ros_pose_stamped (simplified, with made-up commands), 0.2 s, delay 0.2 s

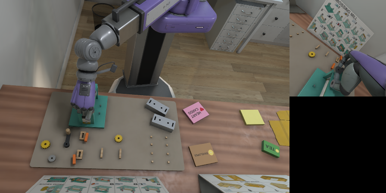R 502 -455 114, -1 2 -100, 96 -26 -2, 2, tips 18 31 103, 18 64 105, 6 33 80, -8 29 72, -16 30 63. Base. Camera 885 -458 766, -52 28 -81, 23 96 18
pose: {position: {x: 0.5022, y: -0.4554, z: 0.1136}, orientation: {x: -0.795, y: -0.607, z: 0.001, w: 0.011}}
gripper: {position: 0.0025}
thumb: {thumb_x: 0.0178, thumb_y: 0.0309, thumb_z: 0.1032}
index: {index_x: 0.0181, index_y: 0.0639, index_z: 0.1046}
middle: {middle_x: 0.0065, middle_y: 0.0329, middle_z: 0.0795}
ring: {ring_x: -0.0081, ring_y: 0.0293, ring_z: 0.0724}
little: {little_x: -0.0162, little_y: 0.0303, little_z: 0.0632}
base: {forward: 0.0000, left: 0.0000, turn_left: 0.000}

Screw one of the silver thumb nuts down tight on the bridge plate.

pose: {position: {x: 0.5008, y: -0.4533, z: 0.1131}, orientation: {x: -0.977, y: -0.212, z: 0.002, w: 0.004}}
gripper: {position: 0.0000}
thumb: {thumb_x: 0.0176, thumb_y: 0.0362, thumb_z: 0.1009}
index: {index_x: 0.0193, index_y: 0.0564, index_z: 0.1012}
middle: {middle_x: 0.0065, middle_y: 0.0315, middle_z: 0.0732}
ring: {ring_x: -0.0080, ring_y: 0.0277, ring_z: 0.0665}
little: {little_x: -0.0161, little_y: 0.0301, little_z: 0.0593}
base: {forward: 0.0002, left: -0.0001, turn_left: 0.000}
